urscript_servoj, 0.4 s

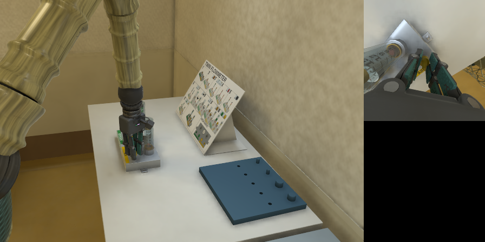R joints 135 -5 19 114 -26 -24 134, 641 -29 73, 1 0 -100, -100 6 -1, 19. Torso joints 692. Base. Camera -102 -822 743, 71 54 -45, 62 -78 3
servoj([2.3509, -0.0913, 0.3326, 1.9824, -0.4509, -0.4122, 2.3471])
rq_move(212)
set_torso([0.692])
set_base([0.000, 0.000, 0.0000])

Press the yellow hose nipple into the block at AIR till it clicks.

servoj([2.3233, -0.1019, 0.3226, 1.9736, -0.4521, -0.3947, 2.3472])
rq_move(230)
set_torso([0.690])
